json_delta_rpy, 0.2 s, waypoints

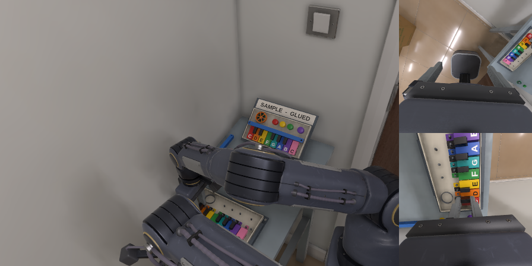R 509 -304 44, -4 2 -100, 45 89 0, 22. L 444 39 264, 0 0 -100, 0 -100 0, 110. Base. Camera 324 285 901, 18 -71 -68, -98 -13 -12

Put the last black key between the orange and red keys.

{"right": {"position": {"x": 0.3, "y": 0.8, "z": -6.3}, "grip": 0.11}, "left": {"position": {"x": -0.1, "y": 0.1, "z": 0.0}, "rotation": {"roll": 0.0, "pitch": -0.1, "yaw": 0.0}}}
